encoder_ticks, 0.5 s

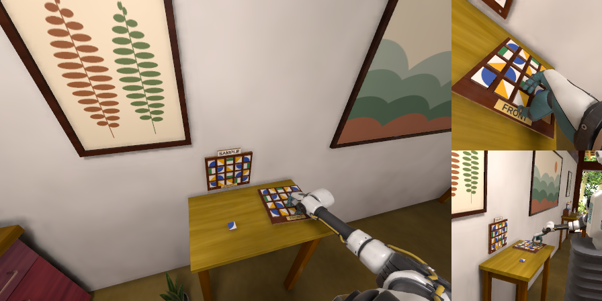R joints -9 57 81 49 -40 15, 398 -604 41, 1 0 -100, 95 -30 1, 39, tips 15 20 124, 24 74 125, 6 74 125, -11 42 56, -22 42 51. Torso joints 454. Base. Camera 72 -45 730, 77 -37 -52, -43 -90 0
1950,2695,2974,2601,1593,2223,39,15,20,124,24,74,125,6,74,125,-11,42,56,-22,42,51,454,0,0,2048

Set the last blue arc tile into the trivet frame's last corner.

1924,2667,3139,2473,1499,2359,44,15,18,124,24,76,125,6,77,125,-10,40,62,-21,40,58,454,0,0,2048
